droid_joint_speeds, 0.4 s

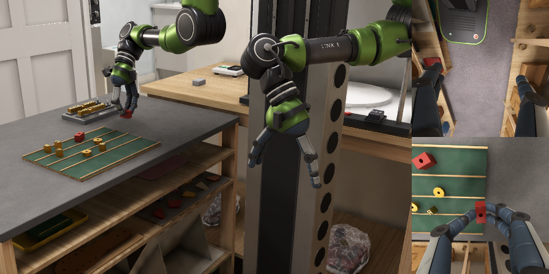R joints 98 -13 98 37 -101 69, 107 -487 96, 0 1 -100, -97 -25 0, 13, tips 0 -14 145, 12 16 147, -12 15 147. L joints -35 -32 118 -34 -109 -60, 224 190 139, 0 0 -100, 0 100 0, 126, tips 0 75 145, 12 -74 147, -12 -74 147. Torso joints 838. Base. Camera 955 642 533, -69 -63 -36, -68 74 0

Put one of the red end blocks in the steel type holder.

[0.15, 0.47, -0.47, -0.02, 1.09, 1.34, 1.00, 0.000, 0.000, 0.000, 0.000, 0.000, 0.000, 0.000, 0.000, 0.000, 0.00, 0.00, 0.00, 0.00, 0.00, 0.00, 0.00, 0.000, 0.000, 0.000, 0.000, 0.000, 0.000, 0.000, 0.000, 0.000, 0.000, 0.000, 0.000, 0.000]
